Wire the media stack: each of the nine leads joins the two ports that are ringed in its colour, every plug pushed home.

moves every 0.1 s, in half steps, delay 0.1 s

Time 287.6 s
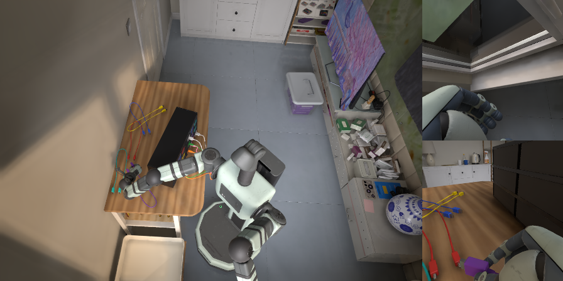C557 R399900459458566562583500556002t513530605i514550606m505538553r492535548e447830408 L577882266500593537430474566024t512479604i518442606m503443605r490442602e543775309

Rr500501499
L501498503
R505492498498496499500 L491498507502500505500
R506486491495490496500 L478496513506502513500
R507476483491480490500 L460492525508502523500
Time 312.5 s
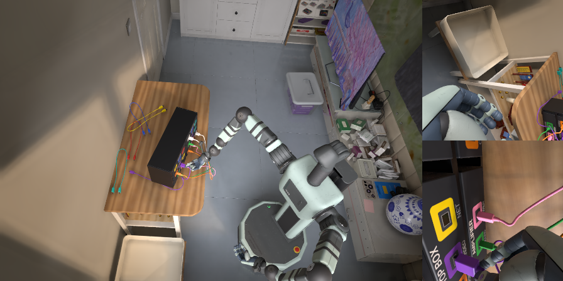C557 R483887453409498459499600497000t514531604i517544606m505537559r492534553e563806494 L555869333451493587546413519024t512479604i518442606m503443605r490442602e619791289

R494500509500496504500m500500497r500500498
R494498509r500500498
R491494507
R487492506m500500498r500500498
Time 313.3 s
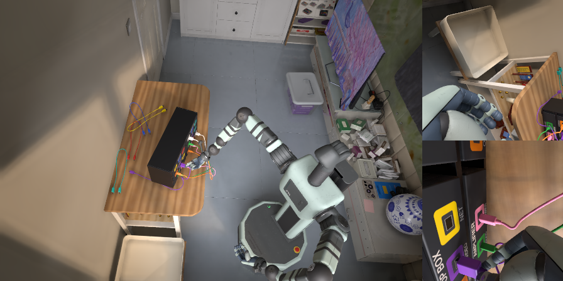C557 R483887455410497457498600497000t511531604i514545606m505537554r492534549e563807494 L555869333452493587546413518024t512479604i518442606m503443605r490442602e619791289

R473488504
hold
Rr500501499
R482490508
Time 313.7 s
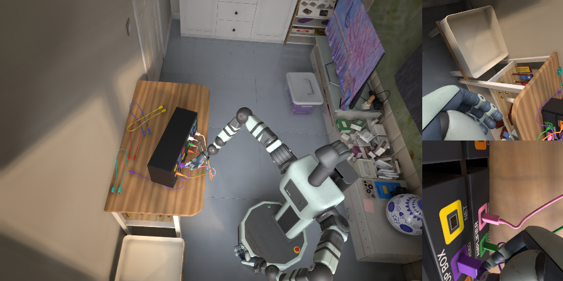C557 R481887455410497457498600497000t511531604i514545606m505538553r492535548e563807494 L555869333452493587546413518024t512479604i518442606m503443605r490442602e619791289

R483488510
R483488510
R483488510
hold
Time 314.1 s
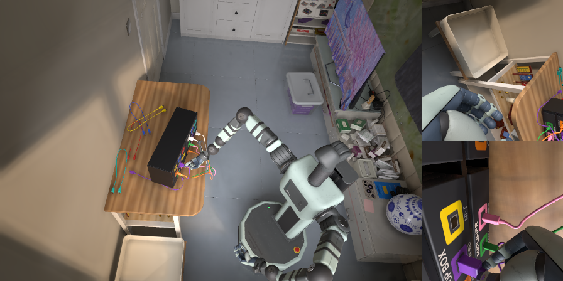C557 R481886455410498456499600497000t511532604i514545606m505538553r492536547e563807494 L555869332451493587546413518024t512479604i518442606m503443605r490442602e619791289

hold
R482490508
hold
R482490508
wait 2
R487494506
R495498502
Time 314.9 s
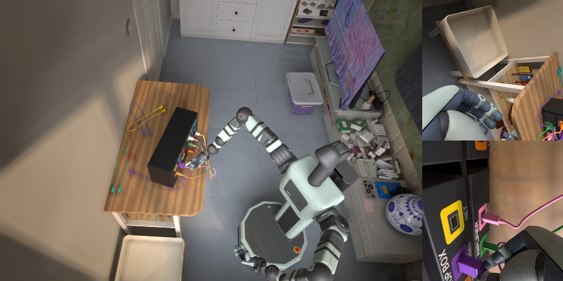C557 R481886455410497457498600497000t511532604i514546606m505538553r492536547e563807494 L555869332452493587546413518024t512479604i518442606m503443605r490442602e619791289

R499498502
R503500499
R504498500
R506498500
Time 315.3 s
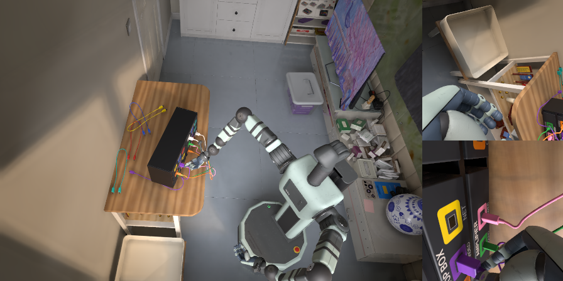C557 R482887454410496457497600497000t512531605i514544606m505538553r492536547e563807494 L555869333452493587546413518024t512479604i518442606m503443605r490442602e619791289

hold
hold
Rt502512495i502487494m500500501
Rt502504498i501497498m500500502r500499503
Rt501494500i499509500m500499505r500498507
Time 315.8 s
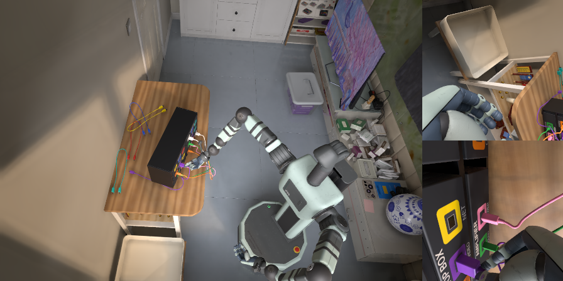C557 R482887454410496457497600497000t512531604i514544605m505538553r492536547e563807494 L555869333451493587546413519024t512479604i518442606m503443605r490442602e619791289

R507498499t501491500i499513500m500499508r500499506
Rt500490500i499514500r500499505
Rt500493500i499508500r500500503
Rt500497500m500500502
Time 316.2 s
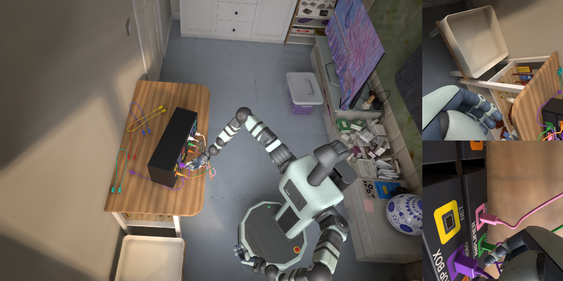C557 R482887454410496458497600497012t513522604i513557605m505537561r492534554e564807494 L555869333452493587546413519024t512479604i518442606m503443605r490442602e619791289

hold
Rt500501500
R504496501i500499500
R512494503
R522492505
R536490506
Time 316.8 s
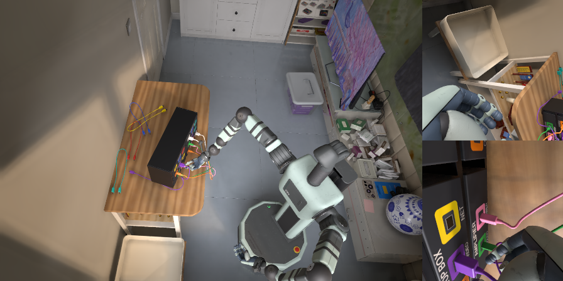C557 R483887454410496457497600497013t513521604i512558605m505537562r492534555e564806494 L555869333452493587546413519024t512479604i518442606m503443605r490442602e619791289

R549484507
R554476505504500495500e492442473
R555470498508502490500e486424455
R545464484514504482500e484410433
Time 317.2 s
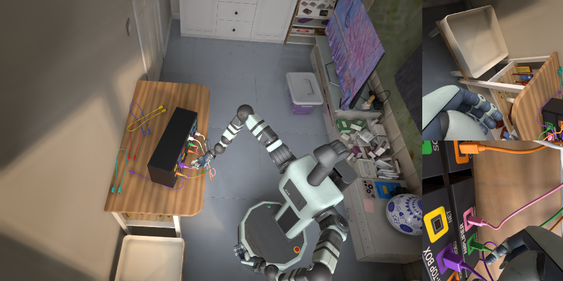C557 R492884456410498457499600498013t513521604i513558605m505536562r492534555e563797491 L555869333452493587546413519024t512479604i518442606m503443605r490442602e619791289

R534456469519504473500e481392397
R523454453525500469500e486390374
R517460442528496464500
R514470434528490464500
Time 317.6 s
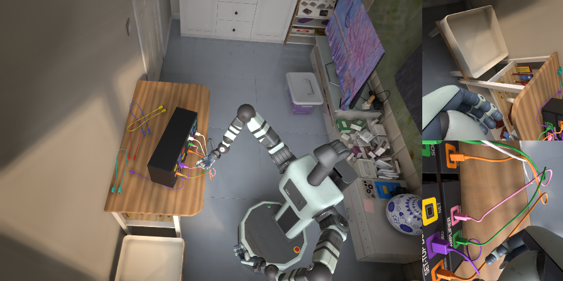C557 R500876450410520460516598512013t513521604i513558605m505536562r492534555e560775471 L555869333451493587546413519024t512479604i518442606m503443605r490442602e619791289

R511484429526480467500
R509498430522472472500
R506506438515470478500
R505510450510474485500
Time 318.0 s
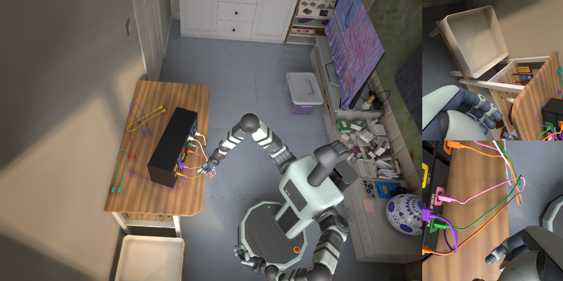C557 R503874435425549456536587534013t513521604i513558605m505536562r492534555e561765448 L555869333451493587546413518024t512479604i518442606m503443605r490442602e619790289

R505510467506482491500
R503506482502488494500
R503502493501494498500
hold
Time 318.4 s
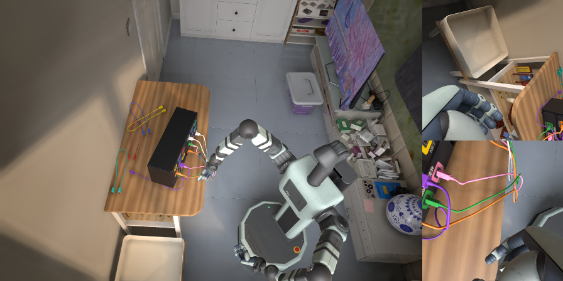C557 R504876426437558448537581545013t513521604i513558605m505536562r492534555e559766441 L555869333452493587546413518024t512479604i518442606m503443605r490442602e619790289

hold
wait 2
R501498503
hold
R499498502
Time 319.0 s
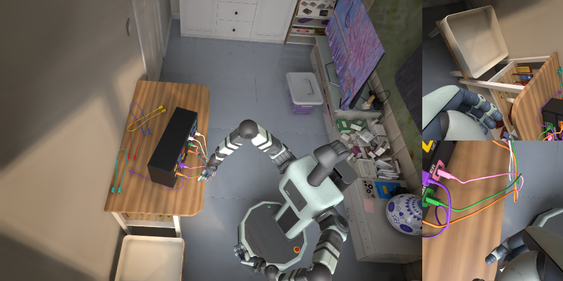C557 R504876426437557448537582545013t513521604i513558605m505536562r492534555e559766441 L555869333451493587546413518024t512479604i518442606m503443605r490442602e619790289

hold
R502500501
hold
B502498502
B509494507
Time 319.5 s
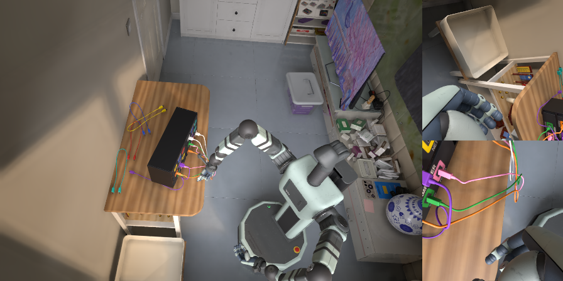C557 R503876427437557448537582545013t513521604i513558605m505536562r492534555e558766441 L555869333451493587546413518024t512479604i518442606m503443605r490442602e619790289

B518488514
B528481522
B536475529
B543471534
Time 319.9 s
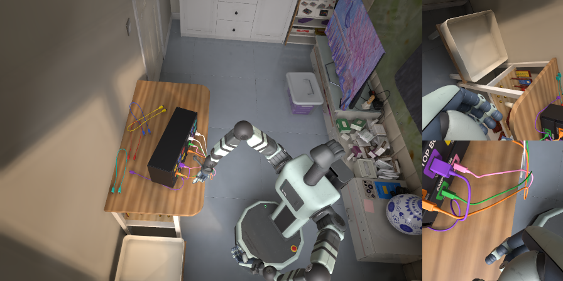C557 R495876421438557445535582546013t513521604i513558605m505536562r492534555e548766438 L550869330448493585545413520024t512479604i518442606m503443605r490442602e615791289

B548468537
B552466540
B554465543
B554465543
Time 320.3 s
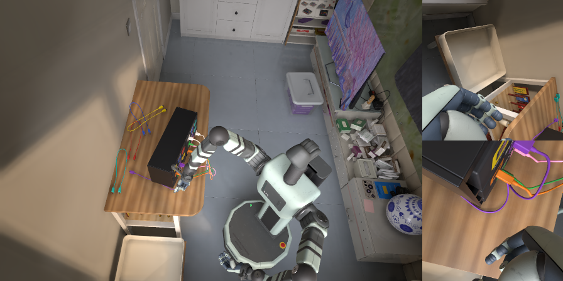C557 R468876406445557439530582550013t513521604i513558605m505536562r492534555e520766429 L533869321439493579543413525024t512479604i518442606m503443605r490442602e603791288

B551466540
B547468537
B541472533
B534477528
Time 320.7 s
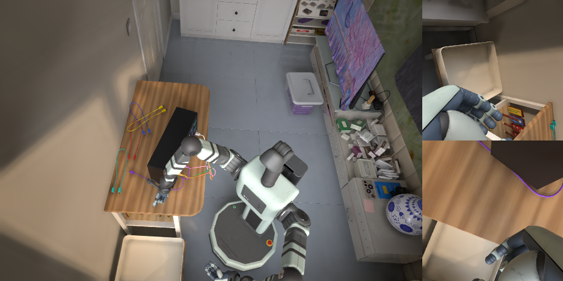C557 R441877386453557433524581553013t513521604i513558605m505536562r492534555e491766415 L516869310430493571539413530024t512479604i518442606m503443605r490442602e590790285

B526483521
B516489513
B507495505
hold
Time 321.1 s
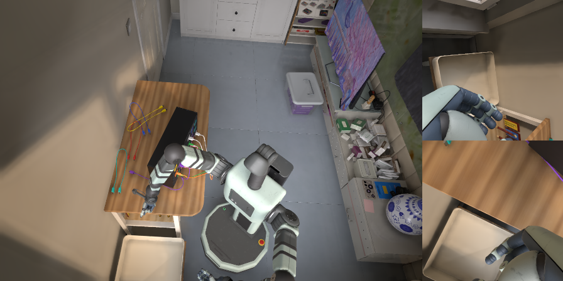C557 R428877373458557430520581555013t513521604i513558605m505536562r492534555e476766406 L508869302425493566537413533024t512479604i518442606m503443605r490442602e584790283

hold
hold
hold
hold
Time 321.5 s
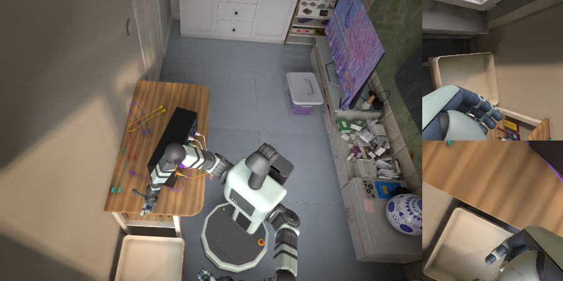C557 R429876374458557430520582554013t513521604i513558605m505536562r492534555e475766406 L509869303425493566537413533024t512479604i518442606m503443605r490442602e584790283

hold
hold
hold
hold
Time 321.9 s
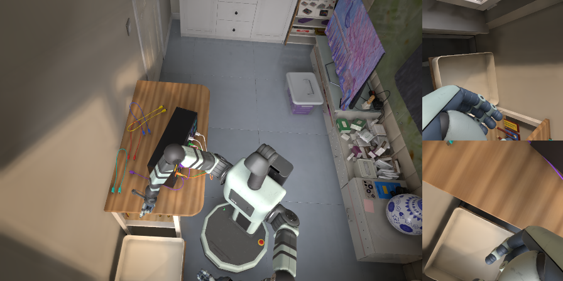C557 R428876373458557430520582554013t513521604i513558605m505536562r492534555e475766406 L508869302425493566537413533024t512479604i518442606m503443605r490442602e583790283

R495498513506500502500
R485498526513500505500
R474498548524500510500
R465498566533500513500
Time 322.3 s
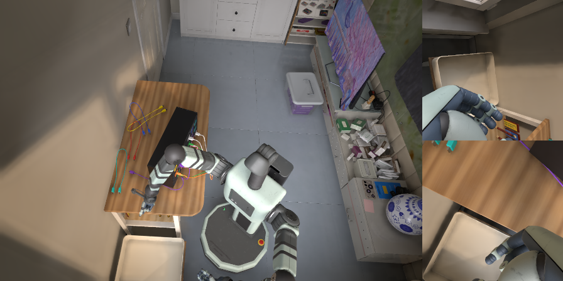C557 R427876376457560432518579558013t513521604i513558605m505536562r492534555e476766405 L508869302425493566537413533024t512479604i518442606m503443605r490442602e583790283

R454500583541500516500
R447502595547502517500
R446504601552506517500
R449508600552510517500
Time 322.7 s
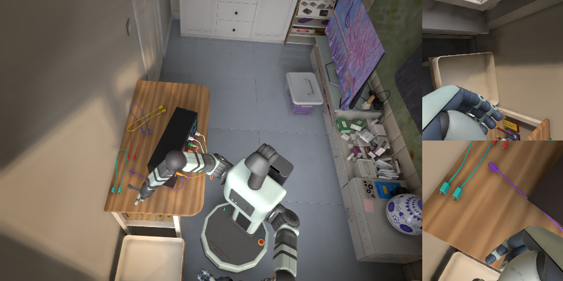C557 R415877397448573456510557582013t513521604i513558605m505536562r492534555e476770394 L508869302425493566537413533024t512479604i518442606m503443605r490442602e583790283

R452514602549514513500
R457518601547518512500e470580451
R463528602543522511500e465594458
R470538600539528511500
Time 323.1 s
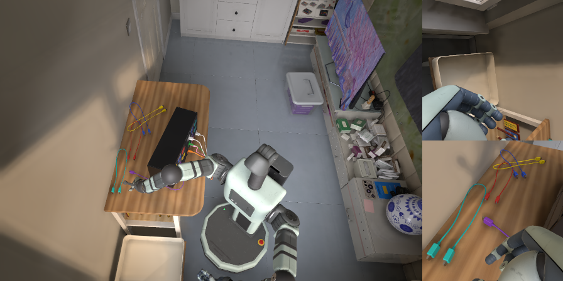C557 R405881417439578486515529595013t513521604i513558605m505536562r492534555e472781386 L508869302425493566537413533024t512479604i518442606m503443605r490442602e583790283

R481548600535536510500
R489554597529540509500
R495554587522538511500
R500550574515534510500
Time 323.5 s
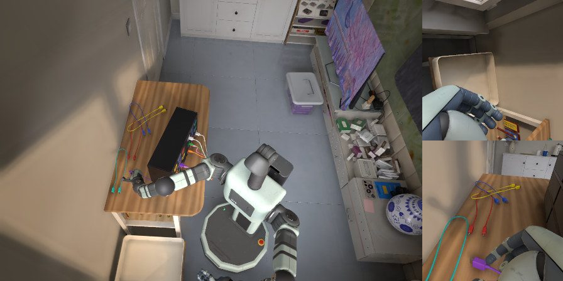C557 R400892442435571526541504591013t513521604i513558605m505536562r492534555e461810385 L508869302425493566537413533024t512479604i518442606m503443605r490442602e583790283

R503536551510526508500
R503522529507516505500
R504510512504508501500
hold
